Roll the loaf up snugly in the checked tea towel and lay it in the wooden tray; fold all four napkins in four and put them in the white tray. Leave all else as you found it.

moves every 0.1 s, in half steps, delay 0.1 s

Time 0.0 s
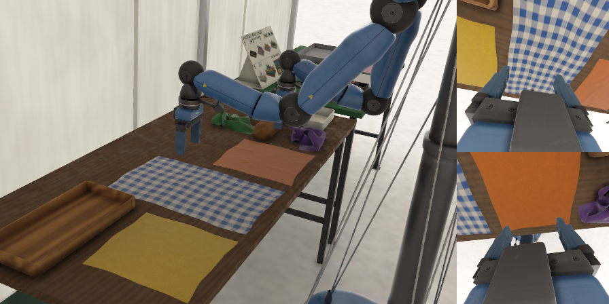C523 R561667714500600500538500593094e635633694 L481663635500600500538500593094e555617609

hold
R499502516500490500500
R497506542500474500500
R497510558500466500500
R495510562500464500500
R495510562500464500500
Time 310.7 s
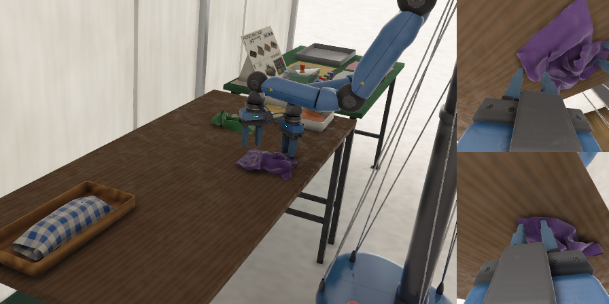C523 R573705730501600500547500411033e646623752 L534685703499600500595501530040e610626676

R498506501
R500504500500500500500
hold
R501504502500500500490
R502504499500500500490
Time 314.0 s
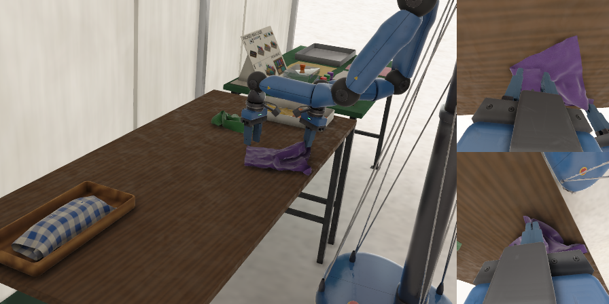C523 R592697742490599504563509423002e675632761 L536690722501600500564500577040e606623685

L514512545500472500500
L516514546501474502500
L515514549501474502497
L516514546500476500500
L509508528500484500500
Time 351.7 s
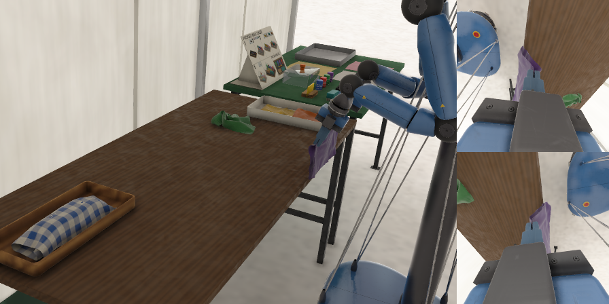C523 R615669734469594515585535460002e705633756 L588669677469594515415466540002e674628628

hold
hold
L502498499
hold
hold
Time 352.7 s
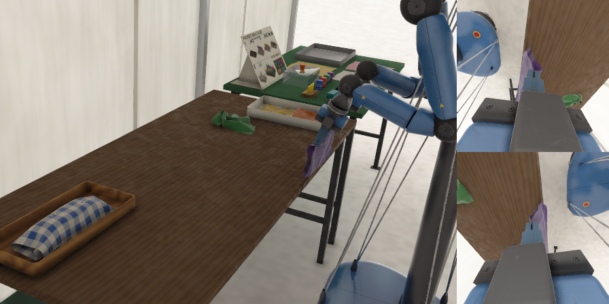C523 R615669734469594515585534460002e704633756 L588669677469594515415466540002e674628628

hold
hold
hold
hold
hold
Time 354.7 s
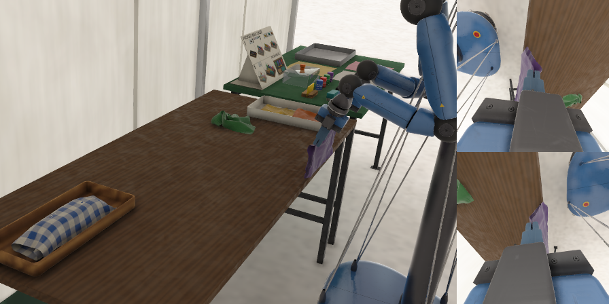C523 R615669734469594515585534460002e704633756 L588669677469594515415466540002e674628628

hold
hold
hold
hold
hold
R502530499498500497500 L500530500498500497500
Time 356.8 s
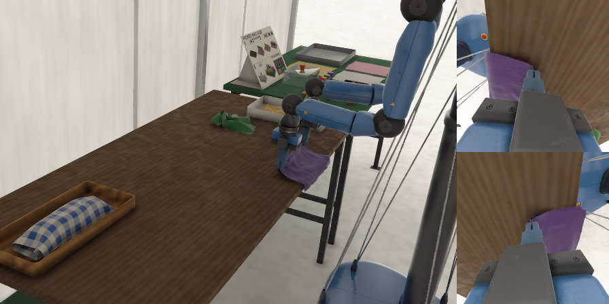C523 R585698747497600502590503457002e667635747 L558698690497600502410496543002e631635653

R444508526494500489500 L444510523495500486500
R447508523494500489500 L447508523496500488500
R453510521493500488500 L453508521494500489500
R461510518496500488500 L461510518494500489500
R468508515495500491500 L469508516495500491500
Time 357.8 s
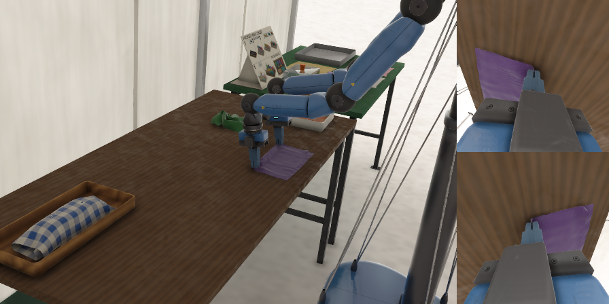C523 R567704755516598493589483458002e633621752 L540703698516598493411517542002e599623668

hold
hold
hold
R494498505500500500512 L492500503500500500512
R485498509500500500526 L485500507500500500526
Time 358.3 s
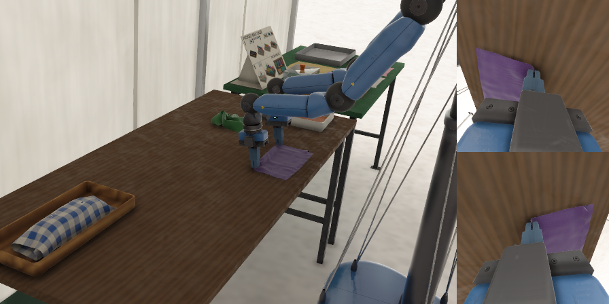C523 R566704756516599493589483458002e633621752 L539703698516599493411517542002e599623668

R482498509 L483500508
R485500507500500500540 L486498508500500500540
R489498506 L488496507
R494494505 L491494505
R492480503 L491482505
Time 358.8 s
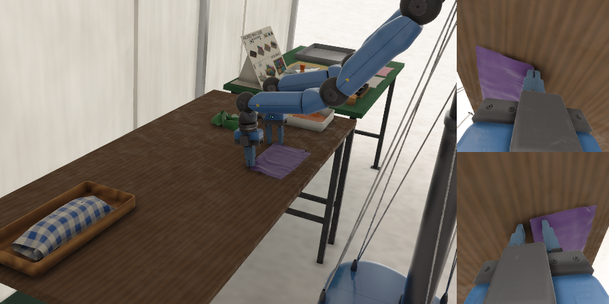C523 R562703757516599493589483458042e628617753 L535703700516599493411517542002e594620671

R494468502 L492468503
R497458502 L494456502
R498450501500496500500 L498452501500502500500
R498454501501484504500 L503454500504514505500
R500462500502472509500 L510460497506528511500
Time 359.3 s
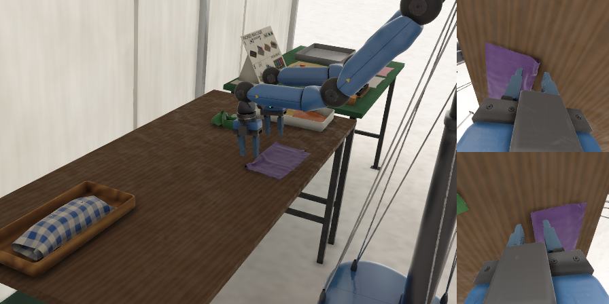C523 R561692758514599494591485462042e631619753 L534692701514599494413515546042e597622669

R500464497500466510500 L521466491507532512500
R500466497500464510500 L530468487507532512500
R500468497503464510500 L541470484508532514500
R501472494503466510500 L551472481508534514500
R502474493501466512500 L560476476507534512500
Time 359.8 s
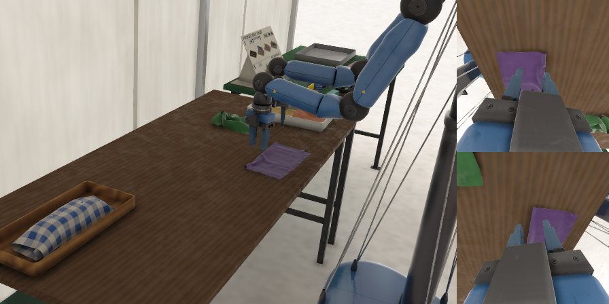C523 R561683757505600499600495495042e638624751 L543683697499600499430500572042e615631661

R502476493500468510500 L562480475506530511500
R504486495502480506500 L539488485503518508500
L512496496
L500500500500502500500
R497502502499500498500
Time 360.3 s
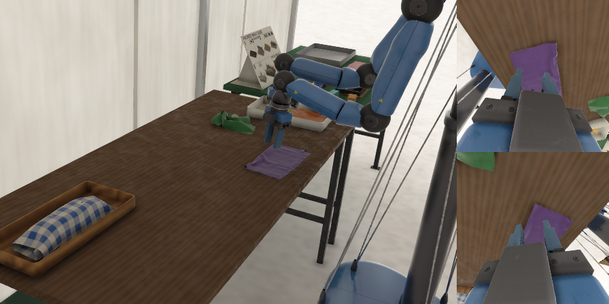C523 R562680756500600501599500510042e641626750 L552680694493600503442494581042e625634656

R498500501
hold
hold
hold
R502498499
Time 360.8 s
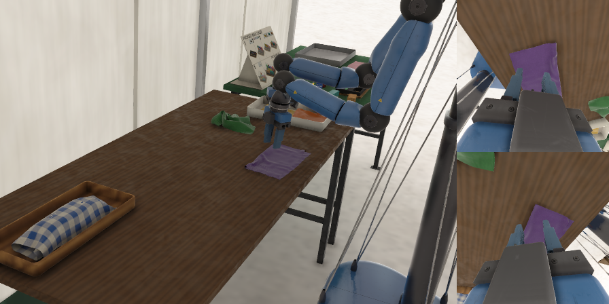C523 R562679756500600500599500511042e641626750 L552680694493600503442494581042e625634656

hold
hold
hold
hold
R502504499 L502504499
R502518499e503520500 L500518500e500518500
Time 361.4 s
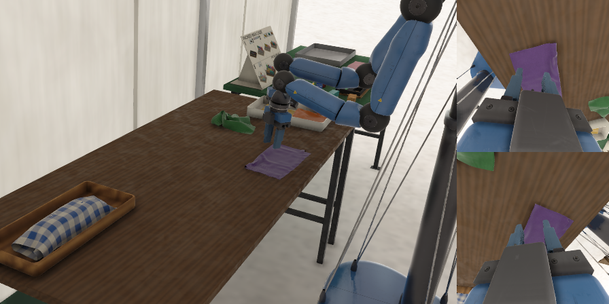C523 R562679756500600500599500510042e641626750 L552680694493600503442494581042e626634656

R500532500e503538500 L500534500e498536501
R500538500e501544502 L500538500e498544501
R498532501e500536500 L500532500e498534501
R500518500e500520500 L500518500e500520500
hold
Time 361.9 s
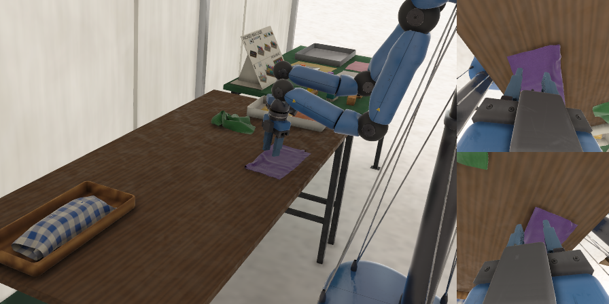C523 R562688756500600500599500510042e641635750 L552689694493600502442494581042e625643656

hold
hold
hold
R499502498500498500500 L503500500500502500500
R493504485499486498500 L521502504500514503500
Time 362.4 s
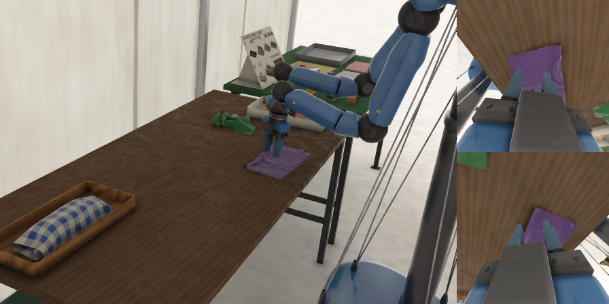C523 R562688756500600500599500511042e641635750 L552689694493600503442494581042e626643656

R487504470498474497500 L541502507499528506500
R483504462498470497500 L549504508498536507500
R483504462498470497500 L547506509499536508500
R485506464496468498500 L540506512499536508500
R484508467496468498500 L537508515498536507500
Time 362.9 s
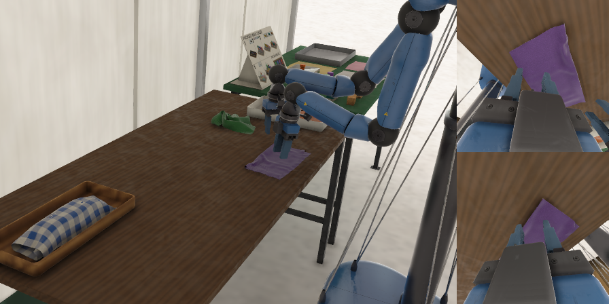C523 R558690748503600498594497535042e635631747 L563690696488599504468492594042e637645650

R485510468496470495500 L530510520499536506500
R487510467496470495500 L527510522499536506500
R488510469496470498500 L521510524499536508500
R488512469494470499500 L518512524497536510500
R488512469494470499500 L518512527497536510500
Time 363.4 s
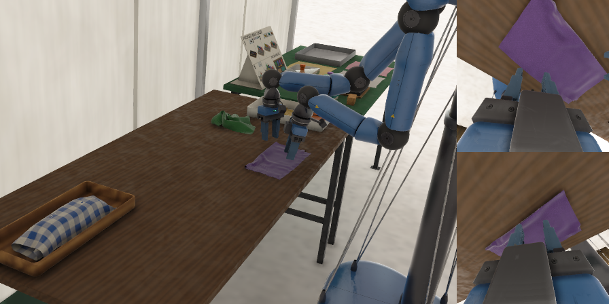C523 R554693739507600496579497561042e629627744 L570693702483598507503493600042e642645647

R490514470496470498500 L516514528499536508500
R492514471495470496500 L516518528498536507500
R492516471493470498500 L515520529496536508500
R492516473494470499500 L513520530497536510500
R493516475494472499500 L515518529499534508500
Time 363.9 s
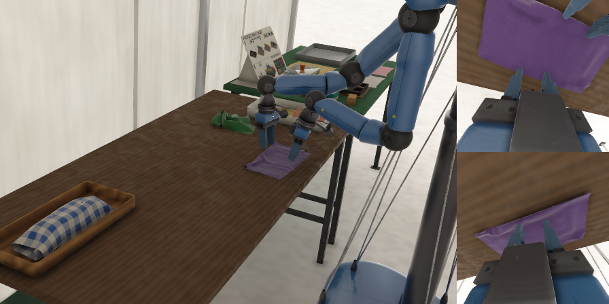C523 R552697730511599494558499581042e622622741 L574697710478597511537498593042e643645646

R498510484496484498500 L509512518499520506500
hold
R500500500500500500500
L500498500
hold
hold
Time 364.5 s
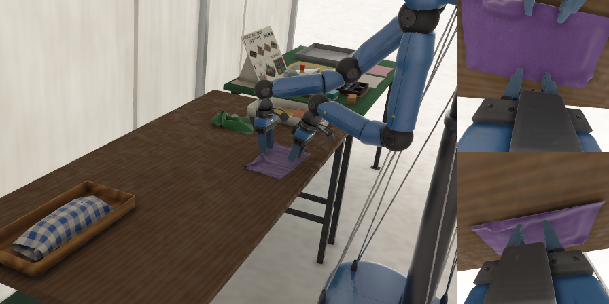C523 R551699727513599493549500587042e620619740 L576699713476596513548500587042e643645645

hold
R500500500
R498500501
R498500501
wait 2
R500518500501498502500 L502516499499502498500
R497534500 L503530500
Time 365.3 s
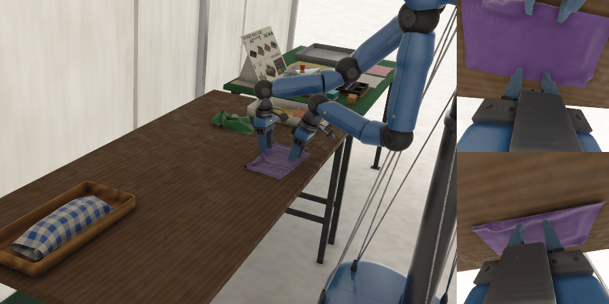C523 R551701728512599493549500587042e619618740 L576701713476596513549500587042e643645646

R497528500 L503524500
R498514501 L500514500
R501510502 L500508500
R500506500 L500506500
hold
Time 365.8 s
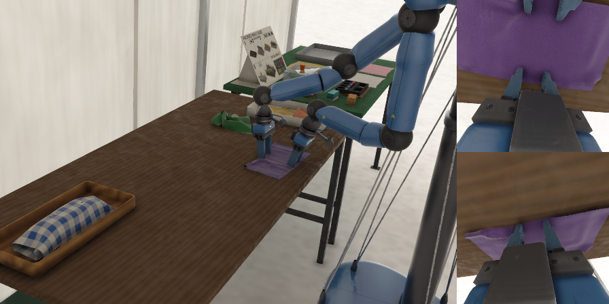C523 R550705728512599493549500587042e616615739 L576705713476596513549500587042e643645646

hold
hold
R500502500500500500490 L502504499500500500490
R502502499500500500490 L502504499500500500490
R502502499500500500490 L500504500500500500490
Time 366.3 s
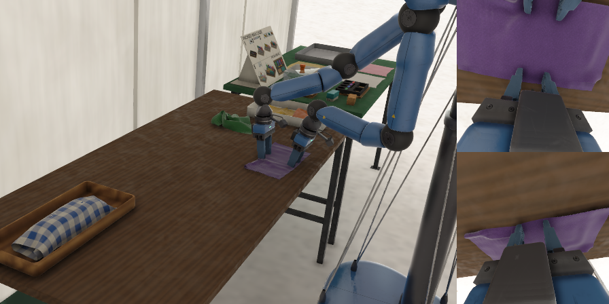C523 R550705728512599494549500587042e616615739 L576705713476596513549500587042e643645645

hold
R501502502500500500503
L502504499500500500503
R500502500499500498490 L502504499500500500494
R500502500499500498490 L502504499500500500490
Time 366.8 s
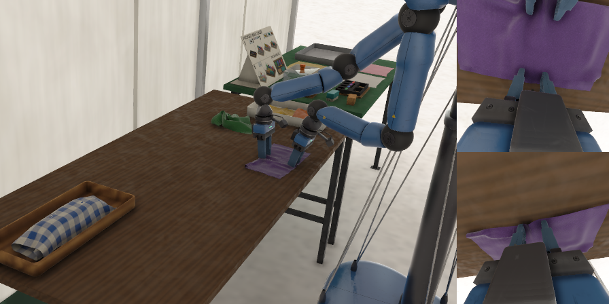C523 R550705728512599494549500587035e616615739 L576705713476596514549500587035e643645645

R500502500500500500490 L500504500499500498490
hold
L499504498500500500503
R500502500500500500503
R500502500500500500494 L500504500500500500490
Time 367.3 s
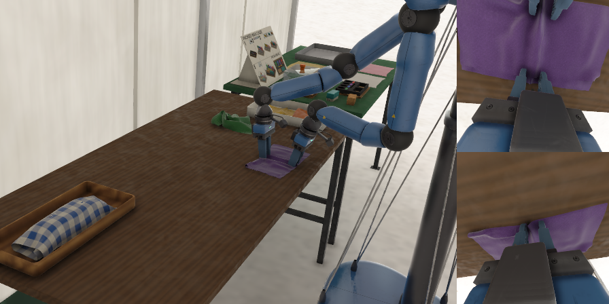C523 R550705728512599494549500587028e616615739 L576705713476596514549500587028e643645645

R501502502500500500490 L500504500500500500490
R501502502500500500490 L500504500500500500490
R500502500499500498490
R500502500 L502504499499500498503
R500502500500500500503
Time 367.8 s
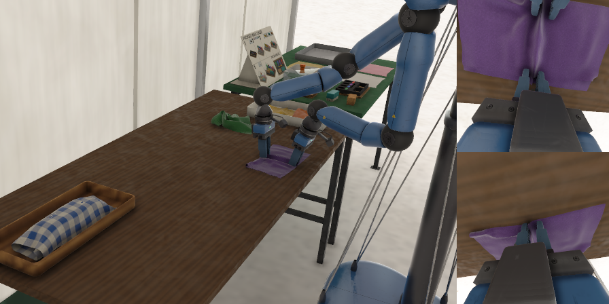C523 R550705728512599493549500587018e616614739 L576705713476596513549500587018e643645646

L499504498500500500500
hold
hold
R500502500500500500490 L500504500500500500490
R500502500500500500490 L500504500500500500490
R500502500500500500490 L500504500500500500490
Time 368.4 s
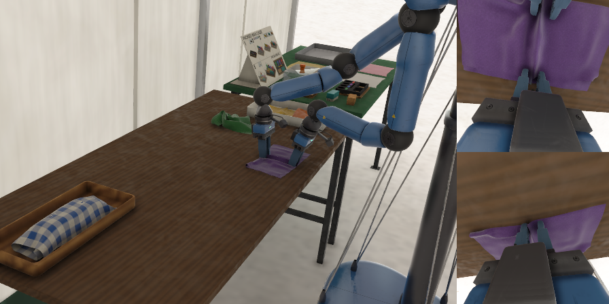C523 R550705728512599494549500587020e616615739 L576705713476596514549500587021e643645645

R501502502498500501490
hold
R500502500499500498504 L502504499499500498503
hold
L499504498500500500500
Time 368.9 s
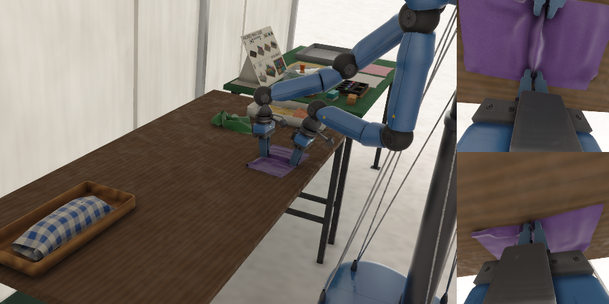C523 R550705728512599493549500587010e616615739 L576705713477596513549500587011e643645646

hold
hold
R501502502500500500493 L500504500500500500493
hold
hold
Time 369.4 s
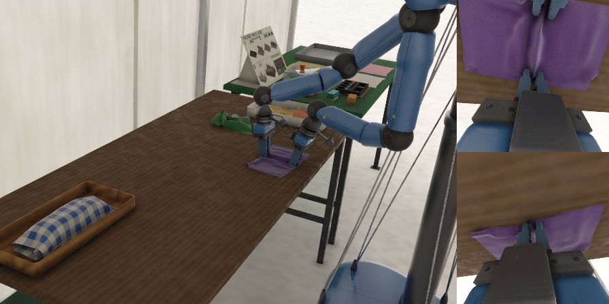C523 R550705728512599493549500587010e616615740 L576705713476596514549500587014e643645645

hold
R500502500500500500503
L502504499500500500503
R500502500500500500495 L502504499500500500495
hold
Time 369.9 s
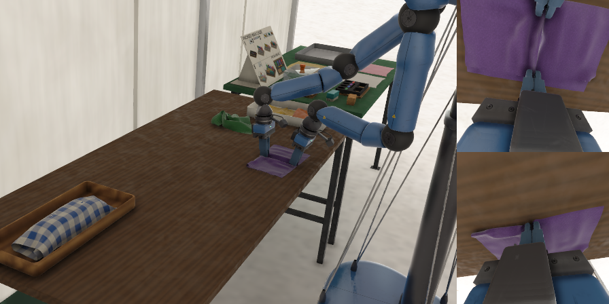C523 R550705728512599493549500587005e616615739 L576705713476596514549500587006e643645645

hold
hold
hold
hold
hold
hold
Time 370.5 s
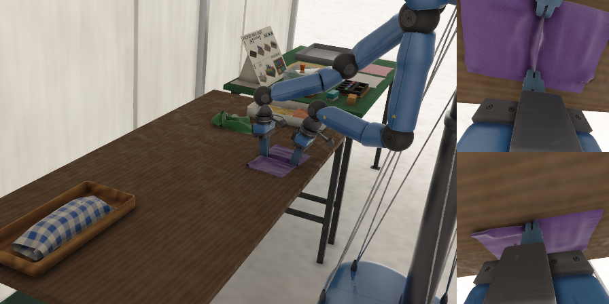C523 R550705728512599493549500587002e616615739 L576705713476596514549500587002e643645645

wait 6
R500498500e500494500 L499500498
R500484500e500482500 L499486498e498482501
R500466500e500468500 L500468500e498466501
R502454499e503462500 L501454502e498458501
R503450500e506464501 L502448499e498458501
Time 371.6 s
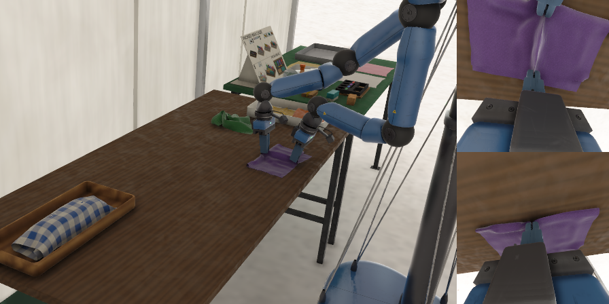C523 R550699728512599493549500587002e617610739 L576698713476596514549500587002e643639645

R503450500e506464501 L502450499e498460501
R500460500e497456500 L500462500e498458501
R499476498e489452499 L500476500e498464501
hold
L500500500
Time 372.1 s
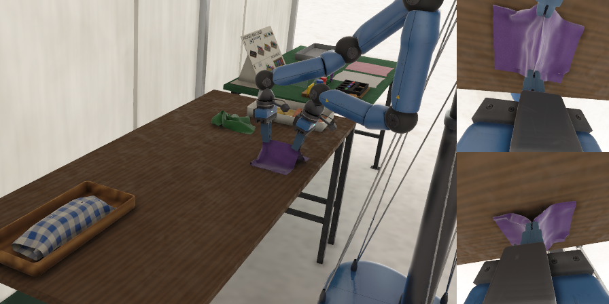C523 R551690728512599493549500587002e616599739 L576690713476596514549500587002e643629645

hold
hold
R501498502
R501488502500502500500 L500488500
R501462502500504500500 L502464499500504500500
R504442502500506500500 L503444498500506500500
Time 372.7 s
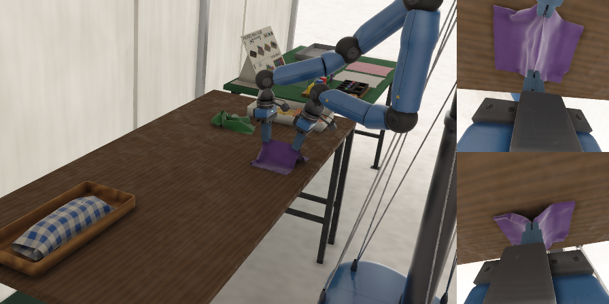C523 R550688728512599493549500587002e619603740 L576688713476596514550500587002e643629645

R507438502500506500500 L503438498500506500500
R508442504502506499500 L503442498498506501500
R508446504502506499500 L503448498498506501500
R509452505499510498500 L504454499498510501500
R513456510496520501500 L504456499498518501500
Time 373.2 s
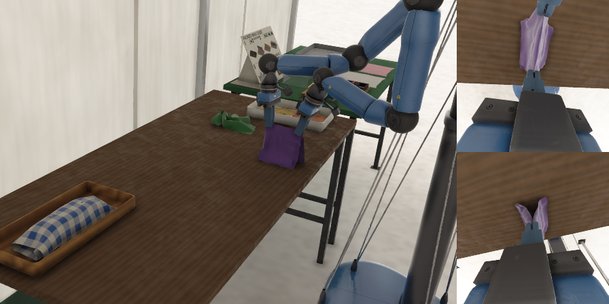C523 R552672729511599493554500584002e625609741 L577672713477596515555500583002e643629645

R518460514495526504500 L504460499497526502500
R528462519495530504500 L507462499495530504500
R532464525495530504500 L508464501494530505500
R535470526495530504500 L508470501494530505500
R535478526495530504500 L508476501495530504500
